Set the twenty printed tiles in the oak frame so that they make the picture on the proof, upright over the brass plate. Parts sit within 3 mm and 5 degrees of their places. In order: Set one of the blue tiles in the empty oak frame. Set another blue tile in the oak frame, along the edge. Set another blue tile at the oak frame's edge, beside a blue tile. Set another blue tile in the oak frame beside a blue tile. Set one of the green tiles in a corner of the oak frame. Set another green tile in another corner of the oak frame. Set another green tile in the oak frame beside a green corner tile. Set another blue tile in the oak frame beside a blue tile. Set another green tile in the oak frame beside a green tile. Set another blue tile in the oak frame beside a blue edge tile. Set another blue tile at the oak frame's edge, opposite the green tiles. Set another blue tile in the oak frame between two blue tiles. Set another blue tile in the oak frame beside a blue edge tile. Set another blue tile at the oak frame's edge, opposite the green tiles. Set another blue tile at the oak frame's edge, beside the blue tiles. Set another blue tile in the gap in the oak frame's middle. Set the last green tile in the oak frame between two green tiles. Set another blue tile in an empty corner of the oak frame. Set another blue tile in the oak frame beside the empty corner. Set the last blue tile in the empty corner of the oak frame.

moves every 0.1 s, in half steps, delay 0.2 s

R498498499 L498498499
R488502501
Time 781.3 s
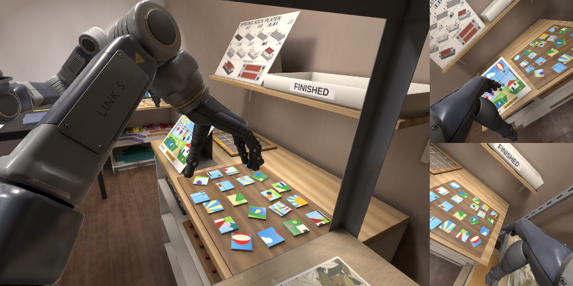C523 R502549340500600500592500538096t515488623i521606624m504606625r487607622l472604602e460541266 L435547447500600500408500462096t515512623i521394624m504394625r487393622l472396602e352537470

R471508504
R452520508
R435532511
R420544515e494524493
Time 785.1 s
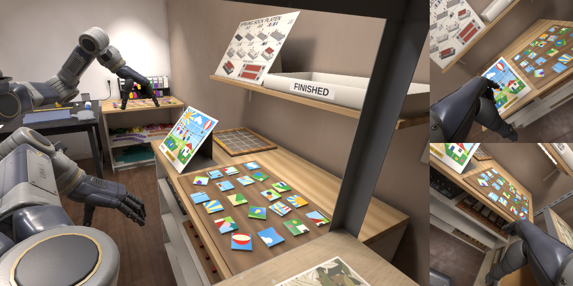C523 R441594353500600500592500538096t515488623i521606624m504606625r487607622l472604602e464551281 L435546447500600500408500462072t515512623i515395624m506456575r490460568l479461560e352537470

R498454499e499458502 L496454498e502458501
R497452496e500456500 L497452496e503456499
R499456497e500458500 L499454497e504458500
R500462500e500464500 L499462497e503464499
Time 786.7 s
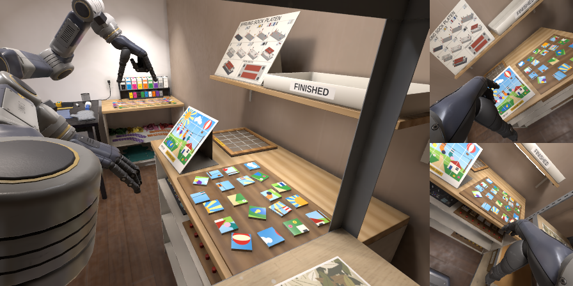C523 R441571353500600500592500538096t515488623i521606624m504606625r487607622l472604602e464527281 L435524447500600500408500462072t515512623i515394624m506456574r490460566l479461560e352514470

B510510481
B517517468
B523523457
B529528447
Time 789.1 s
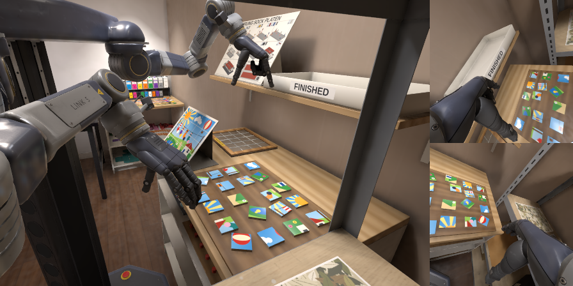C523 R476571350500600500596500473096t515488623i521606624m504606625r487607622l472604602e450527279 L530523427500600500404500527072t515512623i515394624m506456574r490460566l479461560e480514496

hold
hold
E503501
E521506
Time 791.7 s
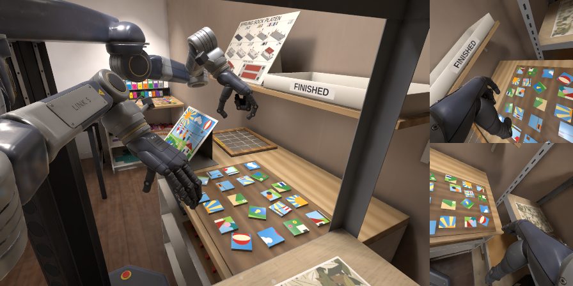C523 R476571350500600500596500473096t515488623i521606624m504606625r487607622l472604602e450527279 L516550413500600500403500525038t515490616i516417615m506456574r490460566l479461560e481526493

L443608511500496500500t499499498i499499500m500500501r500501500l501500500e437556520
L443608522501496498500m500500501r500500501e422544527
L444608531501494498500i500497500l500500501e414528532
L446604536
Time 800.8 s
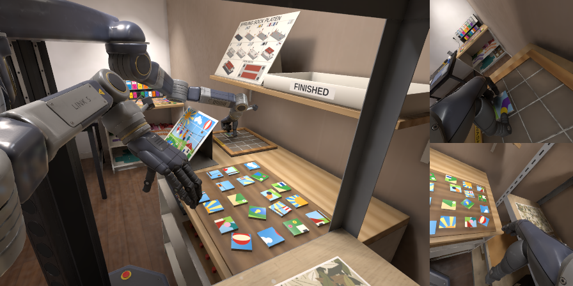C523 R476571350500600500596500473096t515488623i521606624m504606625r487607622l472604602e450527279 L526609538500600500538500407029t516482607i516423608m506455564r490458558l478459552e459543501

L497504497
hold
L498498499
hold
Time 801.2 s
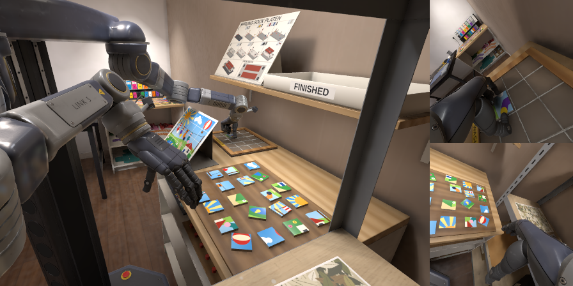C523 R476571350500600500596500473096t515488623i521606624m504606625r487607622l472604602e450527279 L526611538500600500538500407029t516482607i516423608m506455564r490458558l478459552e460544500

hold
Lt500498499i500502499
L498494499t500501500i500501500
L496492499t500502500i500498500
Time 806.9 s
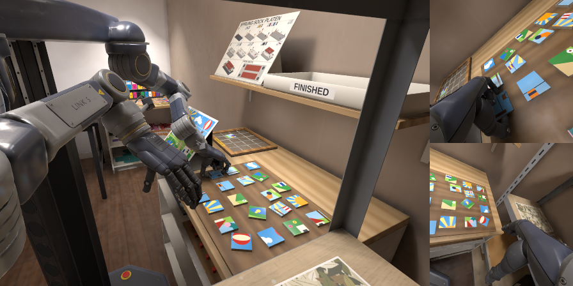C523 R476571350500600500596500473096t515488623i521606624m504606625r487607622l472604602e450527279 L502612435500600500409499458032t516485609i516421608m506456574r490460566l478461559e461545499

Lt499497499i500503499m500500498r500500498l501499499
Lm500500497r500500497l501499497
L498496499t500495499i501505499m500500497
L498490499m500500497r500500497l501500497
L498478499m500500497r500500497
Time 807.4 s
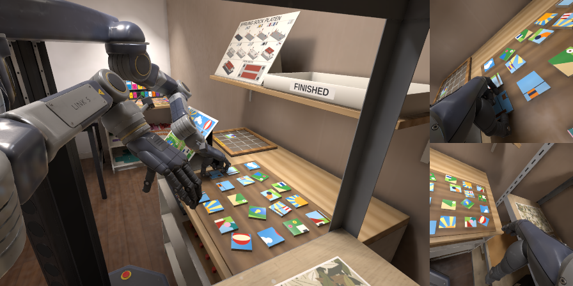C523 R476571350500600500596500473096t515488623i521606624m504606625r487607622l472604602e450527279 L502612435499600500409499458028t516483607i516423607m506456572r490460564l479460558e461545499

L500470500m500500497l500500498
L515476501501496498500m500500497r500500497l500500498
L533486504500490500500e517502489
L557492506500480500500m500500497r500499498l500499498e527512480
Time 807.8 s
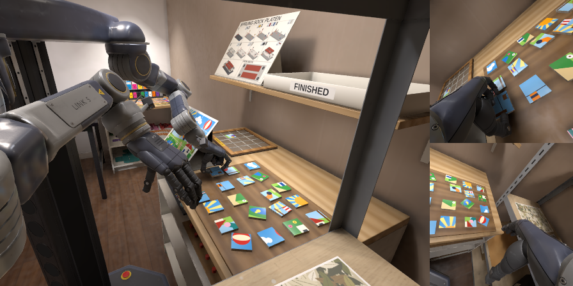C523 R476571350500600500596500473096t515488623i521606624m504606625r487607622l472604602e450527279 L503607435500600500410500457028t516483607i516423608m506456568r490460561l479460555e461544499

L579494510500472500500e534518470
L598496519500464500500e540522461
L609496527501456498500m500499499r500499499l500499499e548518456
L610496538501452498500e551510455
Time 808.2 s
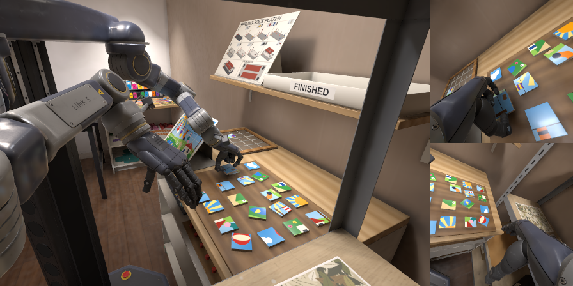C523 R476571350500600500596500473096t515488623i521606624m504606625r487607622l472604602e450527279 L518606437499600500418499442028t516483607i516423608m506456565r490459558l478459553e466546495

L605496551501448498500e550502457
L595496567501444498500e546494462
L584496580501442498500e542490466
L567498595501442498500e535486474
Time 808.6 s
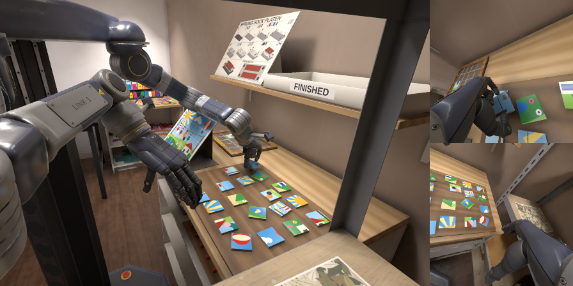C523 R476571350500600500596500473096t515488623i521606624m504606625r487607622l472604602e450527279 L542606446499600500446499416029t516483607i516423608m506455564r490458558l478459552e477549486

L552498608501442498500e528484481
L532498616501444498500e519486488
L516498619503448499500e515486495
L501498620503452499500e511486500
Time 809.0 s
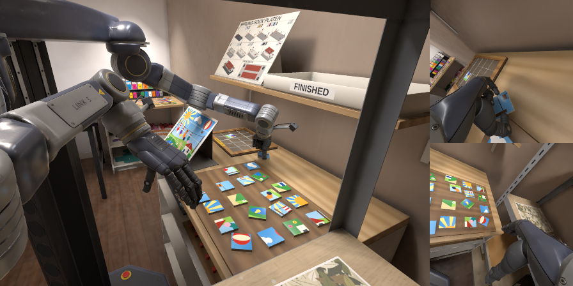C523 R476571350500600500596500473096t515488623i521606624m504606625r487607622l472604602e450527279 L556606468500600499488499401029t516483607i516423608m506455564r490458558l478459552e484546480

L491498618501454498500e508484503
L484500603501462498500
L482498583502470501500
L485498558502480501500
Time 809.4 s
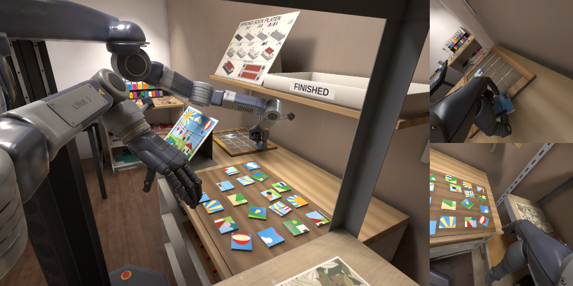C523 R476571350500600500596500473096t515488623i521606624m504606625r487607622l472604602e450527279 L556606494500600499525499403029t516483607i516423608m506455564r490458558l478459552e486543480

L488500534501488498500
L492502516
L496506505
L496504499502500501500
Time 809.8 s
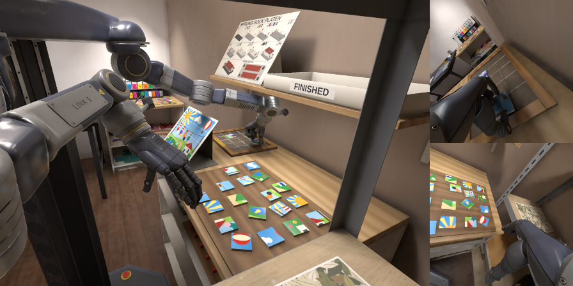C523 R476571350500600500596500473096t515488623i521606624m504606625r487607622l472604602e450527279 L554607506500600499538499407029t516483607i516423608m506455564r490458558l478459552e486541481

hold
hold
hold
hold
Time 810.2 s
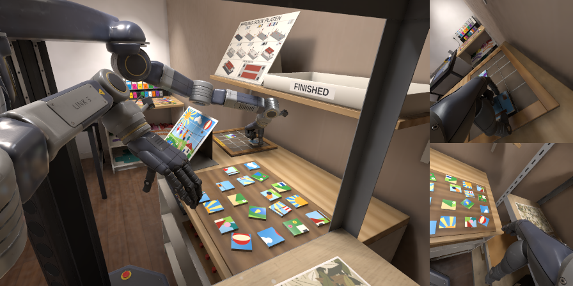C523 R476571350500600500596500473096t515488623i521606624m504606625r487607622l472604602e450527279 L554608506500600500538500407029t516483607i516423608m506455564r490458558l478459552e486542481

hold
hold
L497496497
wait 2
L497504501
L497510501
L496512499
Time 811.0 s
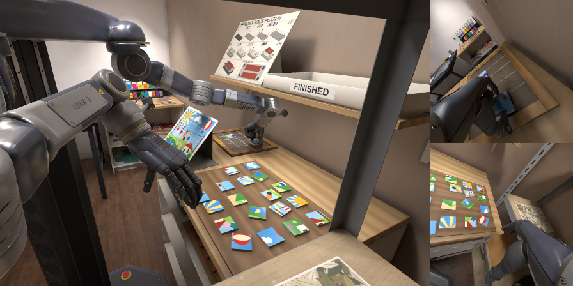C523 R476571350500600500596500473096t515488623i521606624m504606625r487607622l472604602e450527279 L554608506500600500538500407029t516483607i516423608m506455564r490458558l478459552e486542481

L496510499500498500500
L498506499
L499502497
L497502497
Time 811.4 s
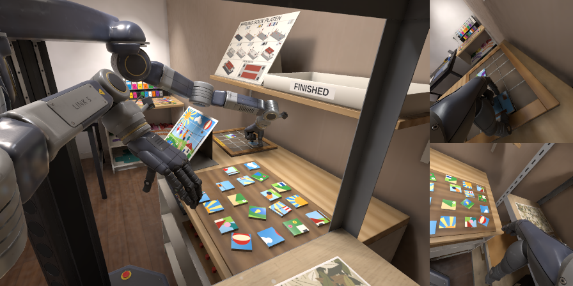C523 R476571350500600500596500473096t515488623i521606624m504606625r487607622l472604602e450527279 L553610506500600500538500408029t516483607i516423608m506455564r490458558l478459552e487542479

hold
hold
L498498499t501496499i500505498r499499500
hold
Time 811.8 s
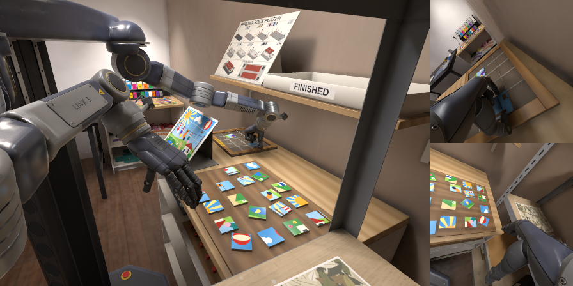C523 R476571350500600500596500473096t515488623i521606624m504606625r487607622l472604602e450527279 L554611506500600500539500408029t516483607i516423608m506455564r490458558l478459552e487543479

hold
L498496499t501497500i501504499
L498494499t500499500i500501500
L496492499t500501500i500499500
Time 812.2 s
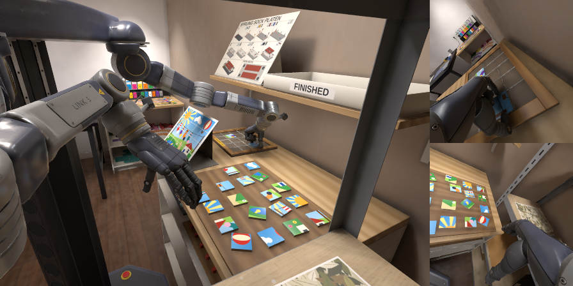C523 R476571350500600500596500473096t515488623i521606624m504606625r487607622l472604602e450527279 L554611506500600500538500408029t516483607i516423607m506455564r490458558l478459552e487543479

L496490499t499502500i499498501
L498486499t499504502i499496504
L498482495500502500500t499505505i499496505m500501504r501502503l501502502
L501482481500506500500m500501507r501502504l501502503
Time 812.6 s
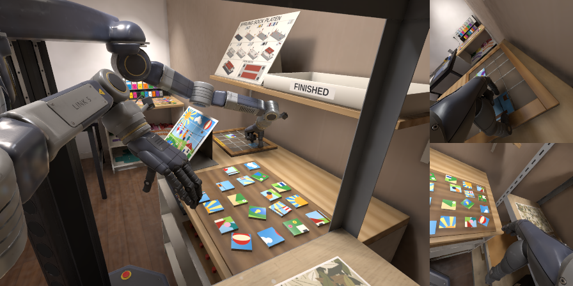C523 R476571350500600500596500473096t515488623i521606624m504606625r487607622l472604602e450527279 L554610506500600500538500408030t516484607i516422608m506455564r490458558l478459552e487543479

L502484465500512500500m500501507r500501503l500501502
L507488441500520500500m500500505r500500502l500499504e497502503
L511490417500528500500m500500503r500500502l500500503e501502498
L516492397500536500500m500500502l500500503e507506488
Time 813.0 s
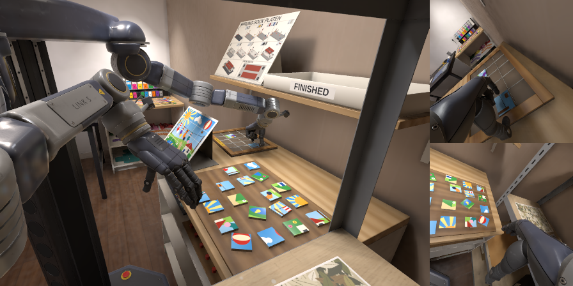C523 R476571350500600500596500473096t515488623i521606624m504606625r487607622l472604602e450527279 L554607502500600500534500406036t515489612i515418613m506457570r490460561l479460555e486542481

L519496385500540500500r500500502e512508479
L520496382500540500500m500500501r500500502l500500502e517506472
L519498384500540500500r500500502e521504467
L519498384498542499500r500500502e521502465
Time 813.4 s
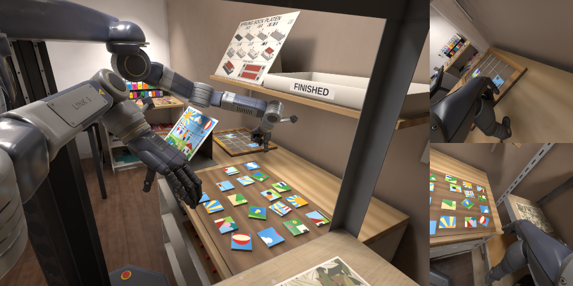C523 R476571350500600500596500473096t515488623i521606624m504606625r487607622l472604602e450527279 L558606481500600500508500400036t515489612i515418613m506457574r490460563l478460558e487544479

L518498381498542499500l501501501e523500460
L517498383500542500500e527498455
L519498384500542500500e529496451
L519496384500540500500e528492446
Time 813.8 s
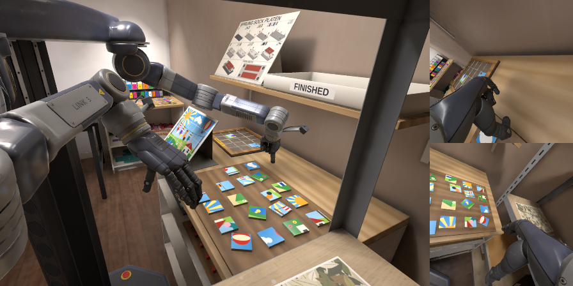C523 R476571350500600500596500473096t515488623i521606624m504606625r487607622l472604602e450527279 L563606455500600500477500403036t515489612i515418613m506457574r490460566l478461560e491544471

L519498384498540499500e526494441
L519498384498542499500e525492439
L519498384500542500500e522490435
L519498384500540500500e519490430
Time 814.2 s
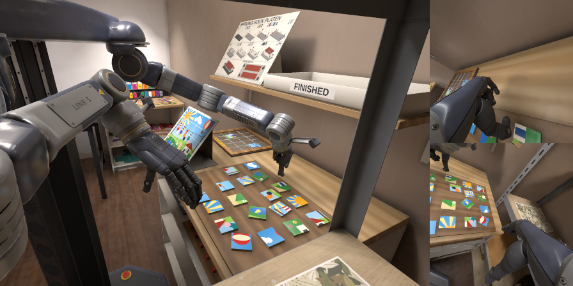C523 R476571350500600500596500473096t515488623i521606624m504606625r487607622l472604602e450527279 L568606428500600500447500415036t515489612i515418613m506457574r490460566l479461560e497543460

L519500384498540499500e516490427
L519500384498542499500e510490425
L518498387499540497500e507488422
L517498402499534497500
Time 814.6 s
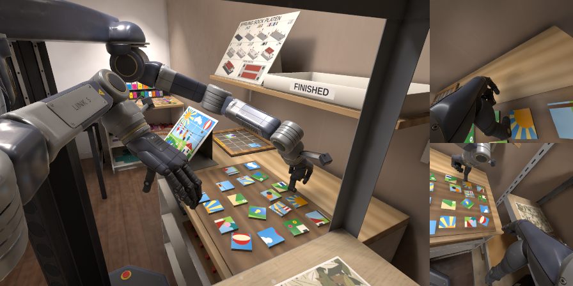C523 R476571350500600500596500473096t515488623i521606624m504606625r487607622l472604602e450527279 L573606402499600500423500436036t515489612i515418613m506457574r490460566l479461560e502541445

L514500422498528499500
L507500445498520499500
L504500467501514498500
L501502485
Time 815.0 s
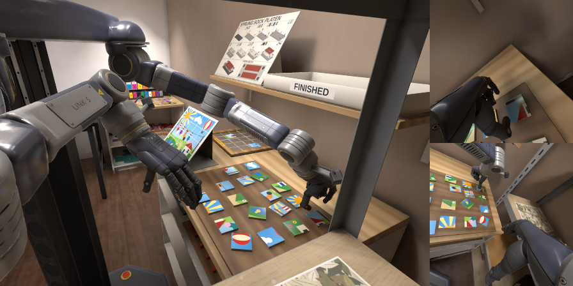C523 R476571350500600500596500473096t515488623i521606624m504606625r487607622l472604602e450527279 L577606380499600500409500459036t515489612i515418613m506457574r490460566l479461560e502538429

L499502497
L499502504
L499502504
hold
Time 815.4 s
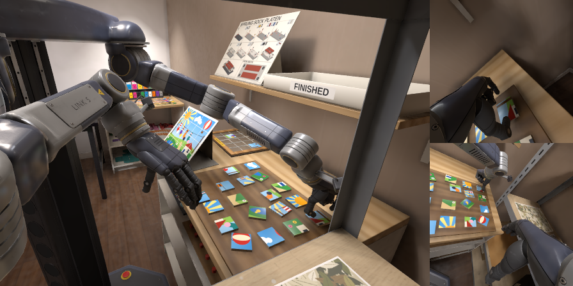C523 R476571350500600500596500473096t515488623i521606624m504606625r487607622l472604602e450527279 L577607375500600501407500464036t515489612i515418613m506457574r490460566l479461560e502538425

hold
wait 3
L496498505
hold
hold
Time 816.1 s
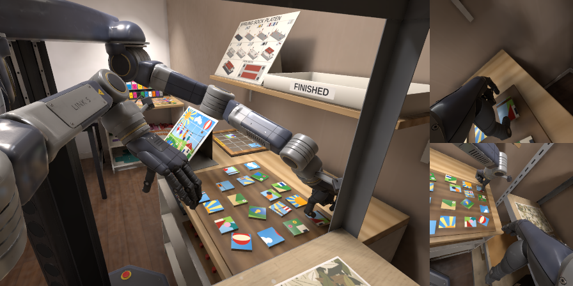C523 R476571350500600500596500473096t515488623i521606624m504606625r487607622l472604602e450527279 L578607375500600501407500464036t515489612i515418613m506457574r490460566l479461560e502538425

hold
L490498498
L482496496
L482498496
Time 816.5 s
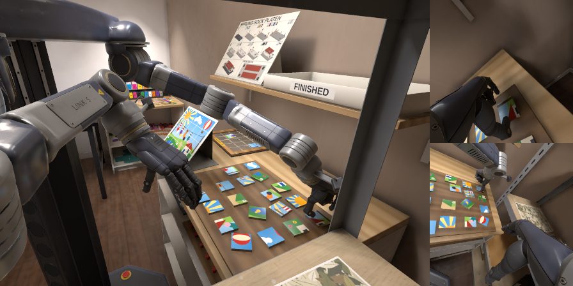C523 R476571350500600500596500473096t515488623i521606624m504606625r487607622l472604602e450527279 L577607376500600501407500464036t515489612i515418613m506457574r490460566l479461560e502538425

L487500495
L492500499
L496500501
hold
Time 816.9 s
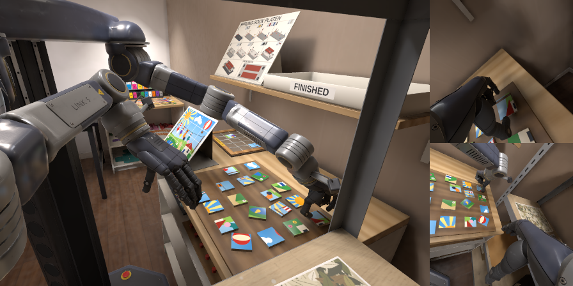C523 R476571350500600500596500473096t515488623i521606624m504606625r487607622l472604602e450527279 L575607374500600500407500464036t515489612i515418613m506457574r490460566l479461560e502539427

hold
hold
L494500498
L491502497
L491508495
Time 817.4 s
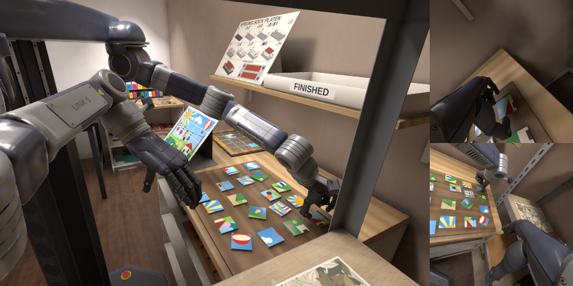C523 R476571350500600500596500473096t515488623i521606624m504606625r487607622l472604602e450527279 L574607374500600501407500464036t515489612i515418613m506457574r490460566l479461560e502539427

L494516498
L496516499
L497512501
L497512501
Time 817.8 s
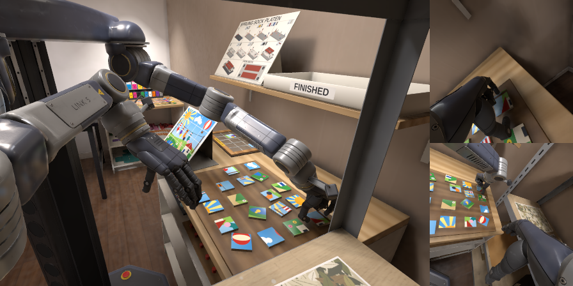C523 R476571350500600500596500473096t515488623i521606624m504606625r487607622l472604602e450527279 L573610373500600501407500464036t515489612i515418612m506457574r490460566l479461560e501540425

L496512500
L496512500i500499502
L496512500499502504500
Li500498502
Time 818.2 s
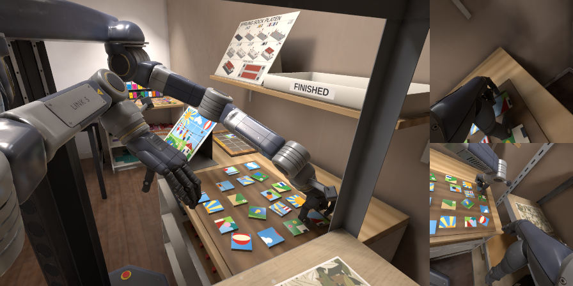C523 R476571350500600500596500473096t515488623i521606624m504606625r487607622l472604602e450527279 L573611373502600501407502464036t515489612i515419611m506457574r490460566l479461560e501541425

L496512500499500504500i500498503
Li500497503
L494510500
L494504500
L496498500i500497503
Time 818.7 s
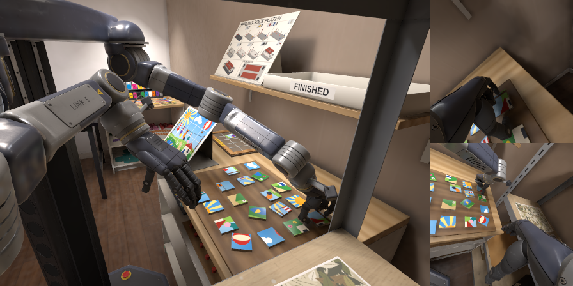C523 R476571350500600500596500473096t515488623i521606624m504606625r487607622l472604602e450527279 L573610373502600500407502464036t515489612i515420612m506457574r490460566l479461560e501541425

L497490501
L497482503
L497480503i501499500
L497484503i500501498e506488502
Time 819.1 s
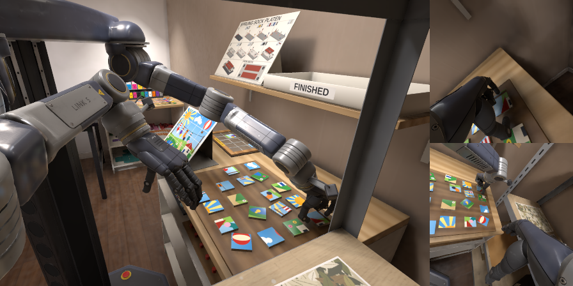C523 R476571350500600500596500473096t515488623i521606624m504606625r487607622l472604602e450527279 L573609373500600500407500464038t515489612i515416615m506457574r490460566l479461560e501541425

L497490501i500502498
L497494501
L497498501
L499502502
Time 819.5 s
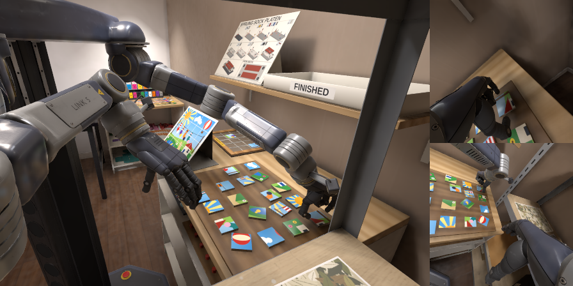C523 R476571350500600500596500473096t515488623i521606624m504606625r487607622l472604602e450527279 L573606373500600500406500465037t515489612i515418613m506457574r490460566l479461560e502539427

L497504501
hold
L497500501
hold
